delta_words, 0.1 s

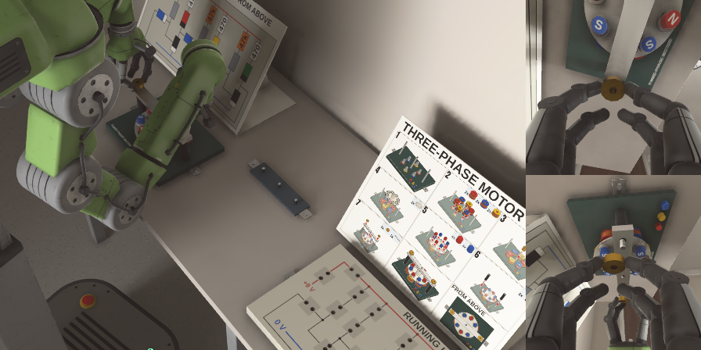R -176 1074 1123, -26 88 40, -83 1 -56, 23, tips 19 -19 147, 18 21 147, -18 12 145, -18 -14 145. L -314 1106 1270, 0 100 1, -61 0 -79, 22, tips 18 18 147, 18 -20 147, -18 -12 144, -18 13 144. Base. Camera 2005, 0 75 66, 100 0 0

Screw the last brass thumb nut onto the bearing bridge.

R left 11 down 1 near 6 ccw 3 tipleft 1 close 14t500504498i500494498m500501500r500499500 L right 0 close 15t500493498i500512496m500504498r500496498 B500500500
